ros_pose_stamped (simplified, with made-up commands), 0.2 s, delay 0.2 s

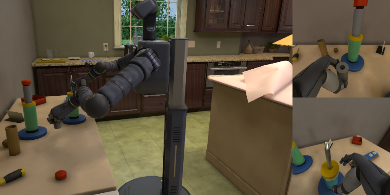R 490 -122 168, 26 46 -85, 86 -51 -1, 72, tips 15 3 125, 24 90 125, 6 90 125, -9 40 65, -22 39 58. L 532 136 91, 34 -44 -83, -80 -61 0, 29, tips 15 -24 124, 24 -68 126, 7 -69 125, -10 -41 58, -21 -40 53. Base. Camera 109 1299 546, -4 -96 -27, -100 3 2
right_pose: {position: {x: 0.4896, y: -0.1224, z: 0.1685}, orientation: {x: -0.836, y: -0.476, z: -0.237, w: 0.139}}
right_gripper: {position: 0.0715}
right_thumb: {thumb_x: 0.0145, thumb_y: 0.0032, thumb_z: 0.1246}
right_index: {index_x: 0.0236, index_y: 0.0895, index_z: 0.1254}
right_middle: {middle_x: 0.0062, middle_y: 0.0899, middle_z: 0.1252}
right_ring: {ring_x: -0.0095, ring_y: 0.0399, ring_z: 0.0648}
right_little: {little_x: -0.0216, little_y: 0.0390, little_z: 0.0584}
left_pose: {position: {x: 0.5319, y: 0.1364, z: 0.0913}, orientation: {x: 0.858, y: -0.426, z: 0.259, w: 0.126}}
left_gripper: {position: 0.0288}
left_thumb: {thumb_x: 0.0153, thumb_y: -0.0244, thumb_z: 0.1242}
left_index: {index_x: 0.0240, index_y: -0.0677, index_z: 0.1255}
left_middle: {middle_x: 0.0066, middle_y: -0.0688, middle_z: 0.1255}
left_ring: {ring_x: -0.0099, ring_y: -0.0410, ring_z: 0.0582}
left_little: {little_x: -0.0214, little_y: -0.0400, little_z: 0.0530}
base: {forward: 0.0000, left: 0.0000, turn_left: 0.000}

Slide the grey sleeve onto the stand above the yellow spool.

right_pose: {position: {x: 0.4761, y: -0.1408, z: 0.1038}, orientation: {x: -0.821, y: -0.490, z: -0.258, w: 0.136}}
right_gripper: {position: 0.0716}
right_thumb: {thumb_x: 0.0146, thumb_y: 0.0033, thumb_z: 0.1246}
right_index: {index_x: 0.0235, index_y: 0.0897, index_z: 0.1254}
right_middle: {middle_x: 0.0061, middle_y: 0.0904, middle_z: 0.1252}
right_ring: {ring_x: -0.0095, ring_y: 0.0399, ring_z: 0.0655}
right_little: {little_x: -0.0215, little_y: 0.0391, little_z: 0.0589}
left_pose: {position: {x: 0.5281, y: 0.1017, z: 0.1831}, orientation: {x: 0.832, y: -0.475, z: 0.248, w: 0.143}}
left_gripper: {position: 0.0139}
left_thumb: {thumb_x: 0.0172, thumb_y: -0.0456, thumb_z: 0.1184}
left_index: {index_x: 0.0226, index_y: -0.0576, index_z: 0.1231}
left_middle: {middle_x: 0.0061, middle_y: -0.0575, middle_z: 0.1216}
left_ring: {ring_x: -0.0099, ring_y: -0.0414, ring_z: 0.0567}
left_little: {little_x: -0.0214, little_y: -0.0409, little_z: 0.0521}
